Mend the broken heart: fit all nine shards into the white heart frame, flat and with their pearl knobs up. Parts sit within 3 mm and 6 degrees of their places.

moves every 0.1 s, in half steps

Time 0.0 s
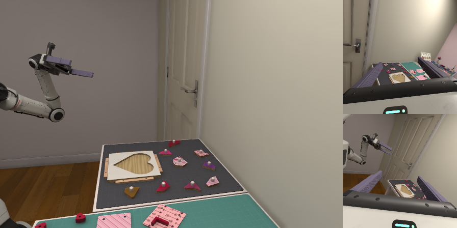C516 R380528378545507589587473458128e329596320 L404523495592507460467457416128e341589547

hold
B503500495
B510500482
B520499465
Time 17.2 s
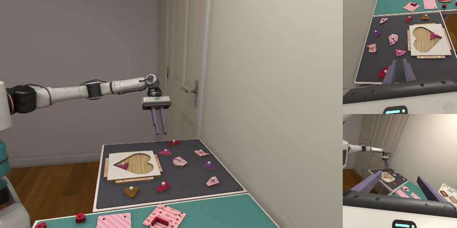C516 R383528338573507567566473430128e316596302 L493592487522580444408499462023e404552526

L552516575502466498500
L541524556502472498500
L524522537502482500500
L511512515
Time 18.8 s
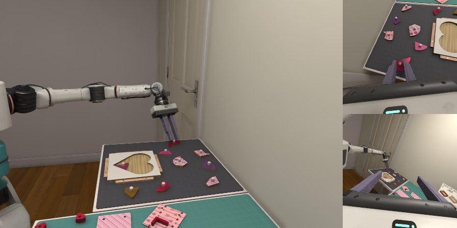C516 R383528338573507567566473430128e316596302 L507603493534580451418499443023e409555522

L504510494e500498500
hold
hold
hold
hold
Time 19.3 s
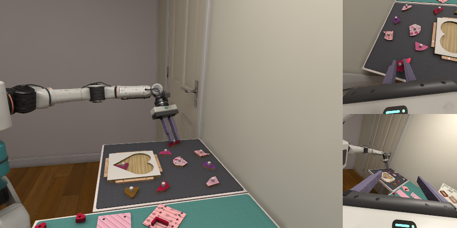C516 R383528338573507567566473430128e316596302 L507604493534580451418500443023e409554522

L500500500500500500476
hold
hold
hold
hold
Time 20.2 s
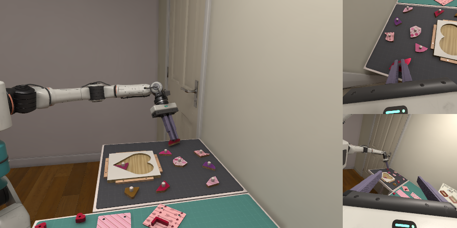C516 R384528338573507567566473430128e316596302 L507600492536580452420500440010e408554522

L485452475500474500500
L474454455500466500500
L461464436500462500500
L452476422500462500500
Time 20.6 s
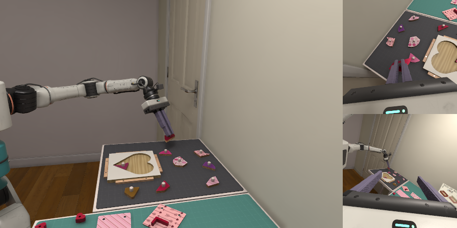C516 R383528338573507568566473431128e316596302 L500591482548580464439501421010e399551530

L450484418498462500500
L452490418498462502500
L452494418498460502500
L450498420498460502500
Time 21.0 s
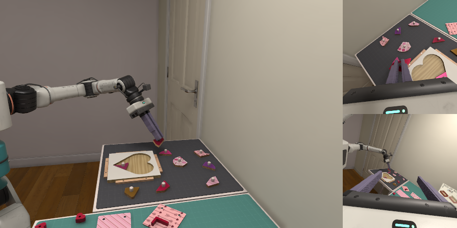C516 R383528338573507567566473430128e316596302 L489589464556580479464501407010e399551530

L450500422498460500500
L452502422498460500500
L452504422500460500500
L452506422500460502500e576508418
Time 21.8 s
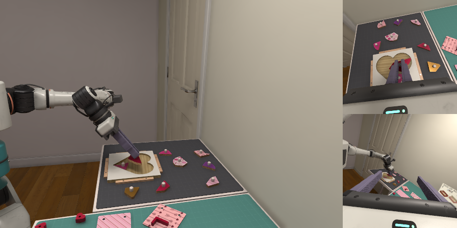C516 R383528338574507567566473430128e316596302 L470594433559580513521500402010e424556500

L489540487498482500500
L498532496500492502500
hold
L500504500
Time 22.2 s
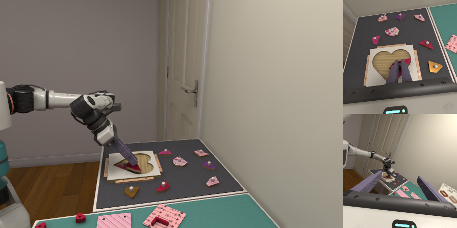C516 R383528338573507567566473430128e316596302 L469599432558580516527500404010e426559495

hold
hold
L500502500500498498500
L500506500498496498500
L498510498
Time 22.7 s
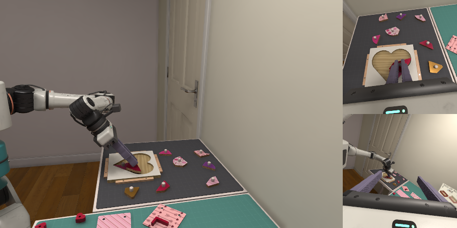C516 R383528338573507567566473430128e316596302 L469600432558580516528499404010e426559495

L498512500
L498512498
L498510498
L498506498
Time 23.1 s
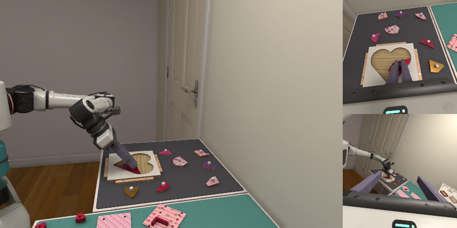C516 R383528338573507567566473430128e316596302 L469602432558580517528499404010e426560495

hold
hold
L500502500500500500513
hold
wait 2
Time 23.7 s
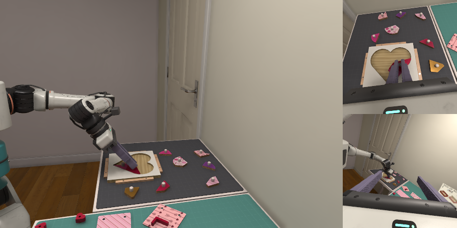C516 R383528338573507567566473430128e316596302 L469602432558580517528499404015e426560495

hold
L500500500
L500496500
L500482500500496502500e504482498
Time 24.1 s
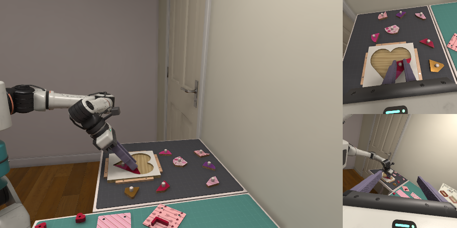C516 R383528338573507567566473430128e316596302 L469602432558580517529499404023e426560495

L502468504500490502500e507468490
L513462515500480500500e507462488
L524464529500470500500e507462486
Re500500500 L534474540500464502500e505462490
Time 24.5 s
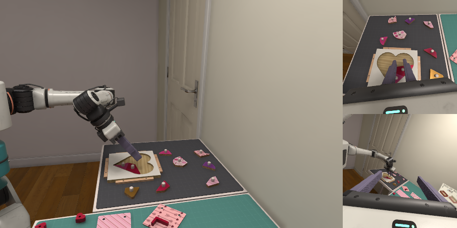C516 R383528338573507567566473430128e316596302 L472594437554580527545500411023e427553493

L541484548500462502500e502462492
L545488552500462500500e500462496
L545492552500462500500e500464494
L545496552500462500500e501468488
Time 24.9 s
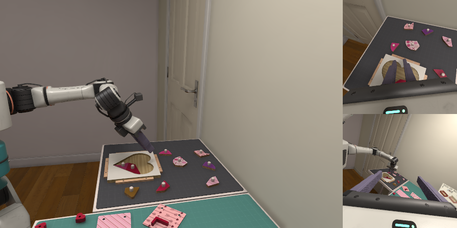C516 R383528338574507567566473430128e316596302 L481592446544581539566500425023e428544491

L545500552500462500500e503480484
L545502550500462500500e505494480
L543506548500464500500e507500476
L534516540500470500500
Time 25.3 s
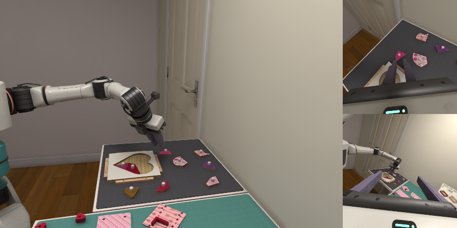C516 R383528338574507567566473430128e316596302 L491593459529581551587501450023e429542486

L524524529500478498500
L513518515500488498500
hold
hold
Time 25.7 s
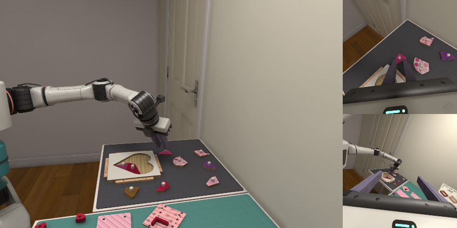C516 R383528338573507567566473430128e316596302 L494596462525581553590500457023e430543484

hold
L507510518
L516520533
L516526535
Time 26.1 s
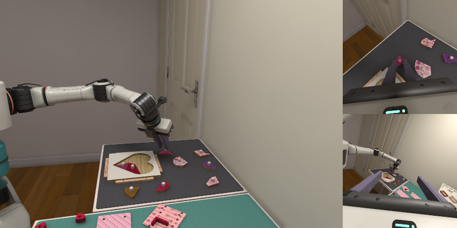C516 R383528338573507567566473430128e316596302 L496599466525581553590500457023e429544486

L514528529
L509522518500500498500
L505516510
hold
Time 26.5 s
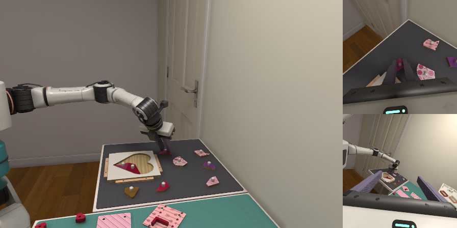C516 R383528338573507567566473430128e316596302 L497603470526581553590499457023e429546489

hold
hold
L500500500500500500477
hold
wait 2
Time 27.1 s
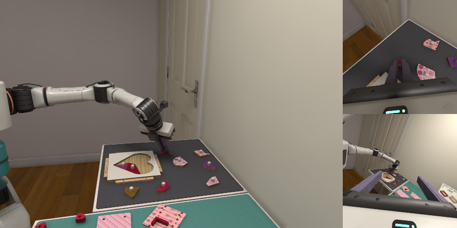C516 R383528338573507567566473430128e316596302 L497603470526581553590499457011e429547489

hold
hold
L500498500
L500484500500504500500
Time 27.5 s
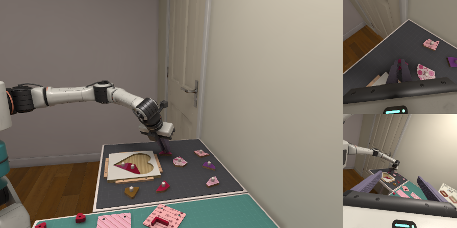C516 R383528338573507567566473430128e316596302 L497603470526581553590499457010e429547489

L500468498500510500500
L498456494500520500500
L497452490500530500500
L497462486500536500500
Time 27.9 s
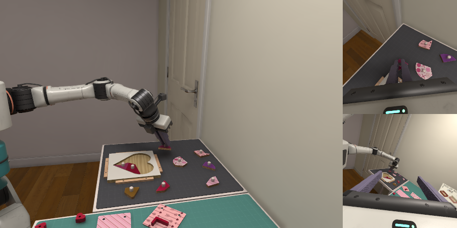C516 R383528338573507567566473430128e316596302 L497595468533581549583499444010e427543494

L497476482500538500500
L495486480500538500500
L495492480500538502500
L495496480500538502500
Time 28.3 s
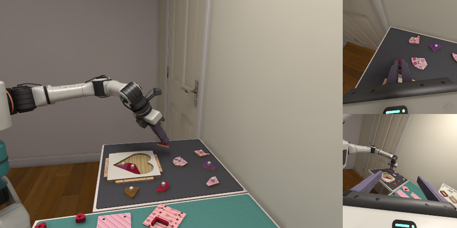C516 R383528338573507568566473431128e316596302 L496591464546581537563500423010e423543501

L493498480500538500500
L493498480500538500500
L495496480500538500500
L495496478498538500500
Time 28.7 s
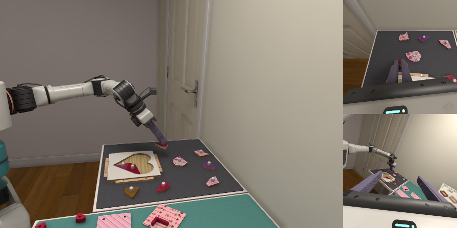C516 R383528338573507568566473431128e316596302 L495590461554581525542500409010e419544508

L493496478498540500500
L493498480500540500500
L493498480500538500500
L491498478500538502500
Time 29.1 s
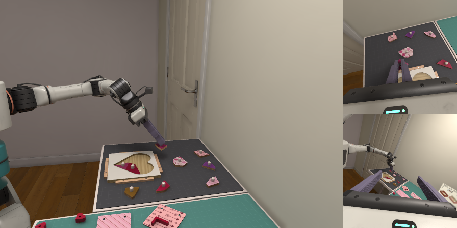C516 R383528338573507568566473431128e316596302 L493590455559581505510500400010e415546515

L491498480500538500500
L491498480500538500500
L493498478500538500500
L493498478498538500500
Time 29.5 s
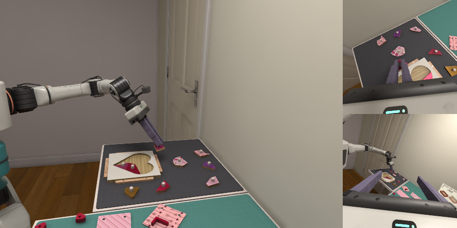C516 R383528338573507567566473431128e316596302 L491589451558581489481500402010e411547520

L491500480498538500500
L491500480500540500500
L491500480500540500500
L491500480500538500500
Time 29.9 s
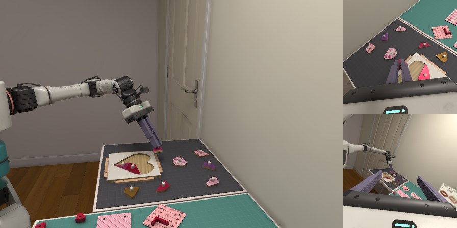C516 R383528338573507567566473430128e316596302 L489589446552581472453500412010e408548523

L489500481500538500500
L489502481500538500500e500496498
L491502480500538500500e500492498
L491500480500540500500
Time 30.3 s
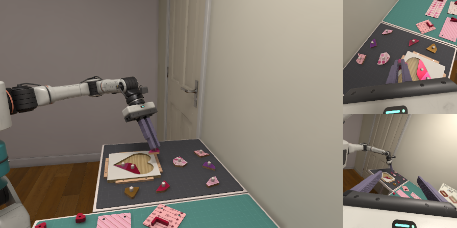C516 R383528338573507567566473430128e316596302 L487589442542581458430500429010e407547523

L489500481500540500500
L489502481500538500500
L489502481500538500500
L489502481502538500500
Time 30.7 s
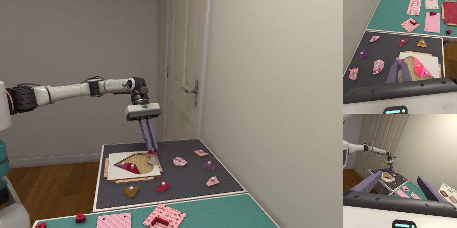C516 R383528338573507567566473430128e316596302 L485589438528581448412499453010e410547521

L489504481502540500500
L489504481500540500500
L489504483500538500500
L489504483500538500500
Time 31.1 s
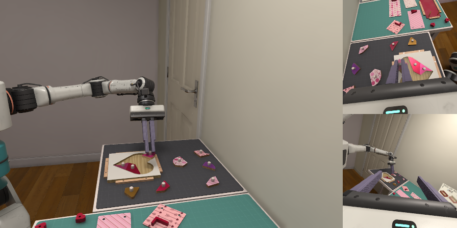C516 R383528338574507567566473430128e316596302 L483590434513581443403499477010e415547515

L489504483500538500500
L489504483500538500500
L489504483500538498500
L489504483500538498500
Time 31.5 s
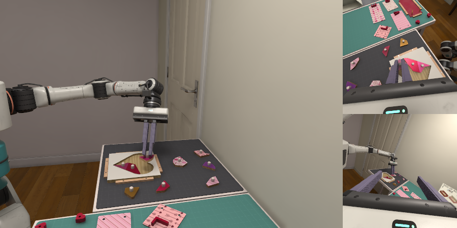C516 R383528338574507567566473430128e316596302 L480591430496581441400499506010e420547507

L489506485500538500500
L491514488502536500500
L493524490502532500500
L496534496500522500500
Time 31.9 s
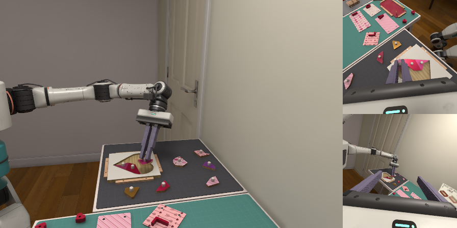C516 R383528338574507567566473430128e316596302 L478594427479581446407500536010e426548497

L498538500500514500500
L500524500
hold
hold
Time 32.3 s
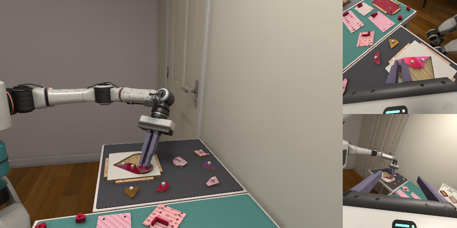C516 R383528338573507567566473430128e316596302 L478599427475581447409499542010e427550494

hold
L500502502
L500506502
L500510500
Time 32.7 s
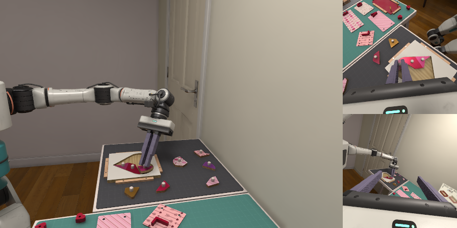C516 R383528338573507567566473430128e316596302 L478600427475581447409500542010e427550495

L502512500
L500512498
L500510496500502500500
hold
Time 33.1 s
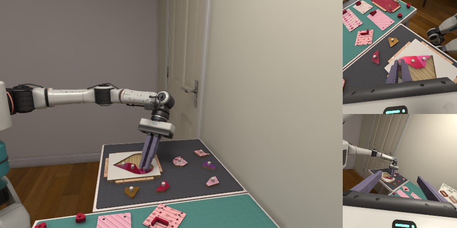C516 R383528338573507567566473430128e316596302 L478602427475581447409500543010e427551494

hold
hold
L500502500500500500513
hold
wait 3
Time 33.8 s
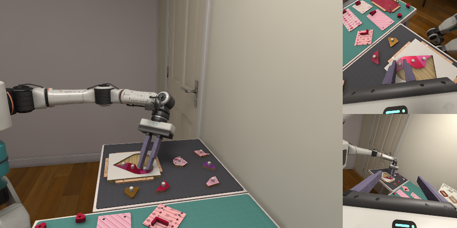C516 R383528338573507567566473430128e316596302 L478602427475581447410499543024e427551494

hold
L500490500500498500500
L502476500500494500500
L508464498498484500500
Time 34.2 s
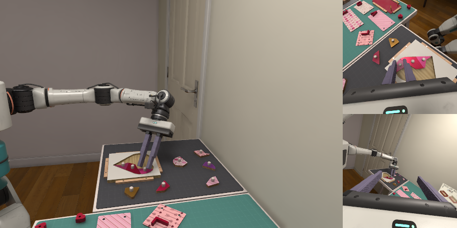C516 R383528338573507567566473430128e316596302 L478601426475581447409499541023e427550495

L518462495498474500500e491478520
L530468494500468500500e495482514
L538480492500466500500e495492510
L542490492498464500500
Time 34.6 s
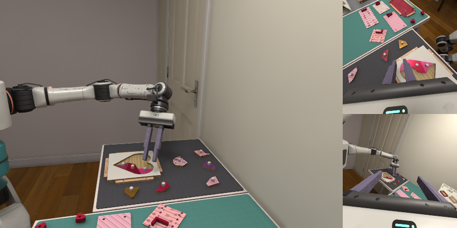C516 R383528338573507567566473430128e316596302 L483594425486581443403500523023e425547498

L544492492498462500500
L544492492498462500500
L544494492498464500500
L544494492498464500500
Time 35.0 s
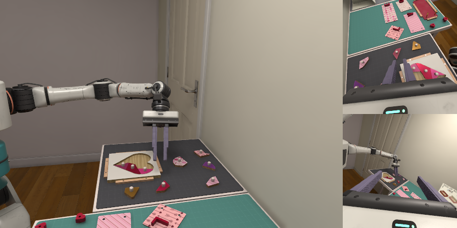C516 R383528338573507567566473430128e316596302 L493592423504580440400499491023e425546499

L546496494500464498500
L544496494500462498500
L544496492498462500500
L544498492498464500500
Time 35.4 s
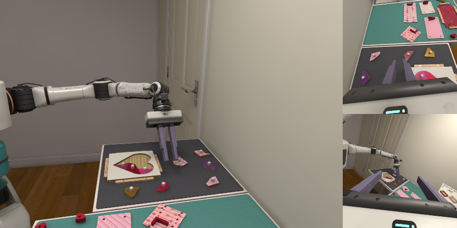C516 R383528338573507567566473430128e316596302 L503591422521580443407499464023e425545499

L544500494500464498500
L542500494500462498500
L542502494500462498500
L544502494498464498500
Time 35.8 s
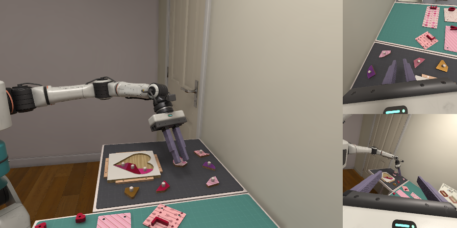C516 R383528338573507567566473430128e316596302 L512591420537579451420500439023e426544496

L544502494498464498500e509484474
L542504494500462500500
L542504494500462498500
L542508496500464498500
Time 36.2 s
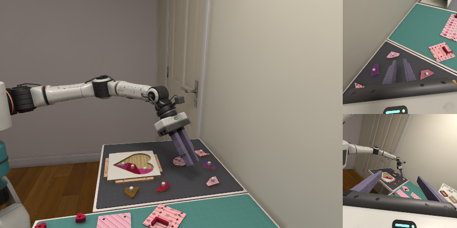C516 R383528338573507567566473430128e316596302 L522592419549579463440500420023e428541489

L544508496500464498500
L538512494500466498500
L528518497500472498500
L518520499500480500500
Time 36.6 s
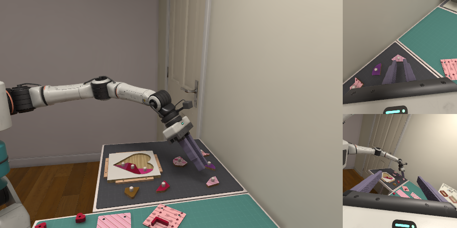C516 R383528338574507567566473430128e316596302 L530595418558578476461500408023e430541479

hold
hold
hold
hold
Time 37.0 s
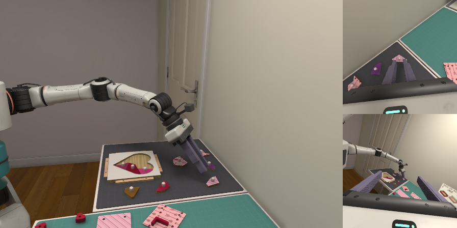C516 R383528338573507567566473430128e316596302 L531596418558578478465500406023e431541477

hold
L518510495
L536520490
L537528486500500498500
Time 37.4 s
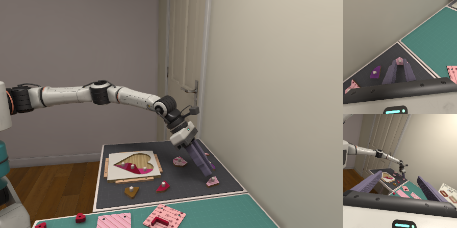C516 R384528338574507567566473430128e316596302 L536599417558578478465500406023e431544471

L532526490
L520522495
L510516495
L504508500
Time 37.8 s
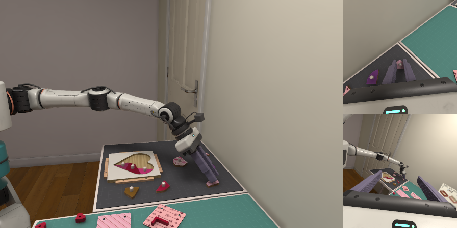C516 R383528338573507567566473430128e316596302 L539603415559578478465500406023e432548463

hold
L500500500
hold
L500500500500498500477
L500500500
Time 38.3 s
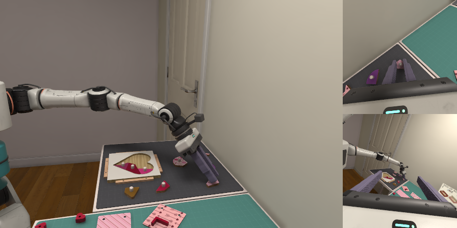C516 R383528338573507567566473430128e316596302 L539603416559578478466500406023e432548463

hold
hold
hold
hold
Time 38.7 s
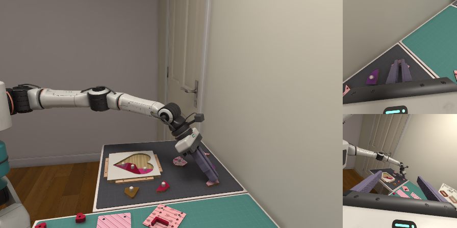C516 R383528338573507567566473430128e316596302 L539603416559578479466500406011e432548463

L500498500
L498484502
L494468504498502500500
L479456513
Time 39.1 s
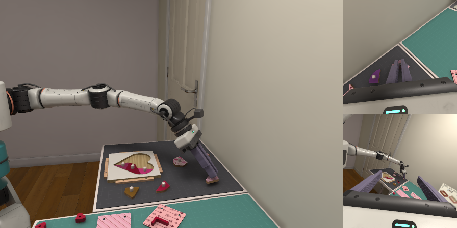C516 R383528338573507567566473430128e316596302 L538599416559577478465500406011e432546465

L459452522
L438460533
L422472540500502502500
L412482545
